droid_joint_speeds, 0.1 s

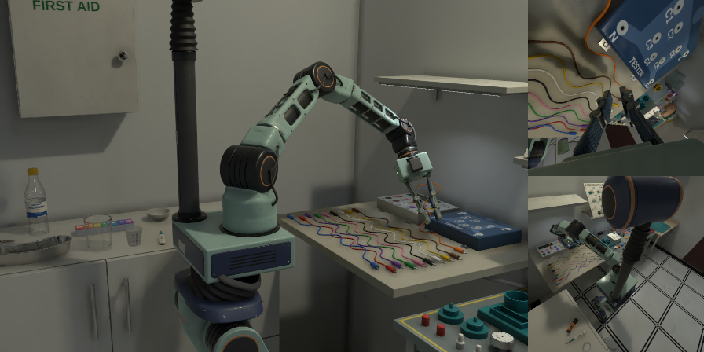R joints -34 54 -29 74 -14 66 -42, 610 11 77, 0 -60 -80, 89 -37 28, 20. Torso joints 373. Base. Camera -482 -1178 555, 41 88 -23, 91 -42 0

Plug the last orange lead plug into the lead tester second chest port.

[-0.03, 0.39, -0.02, -0.08, -0.55, 0.11, -0.63, 0.85, 0.001, 0.000, 0.000, 0.00]
